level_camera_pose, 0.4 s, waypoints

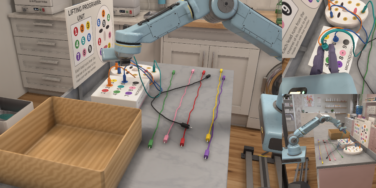R -74 371 1056, -17 58 80, 98 0 22, 12. Base. Camera 554, 0 44 90, 100 0 0
R481593514483558580598500522012 B500500500

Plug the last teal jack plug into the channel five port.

R481604517482557580598500522000
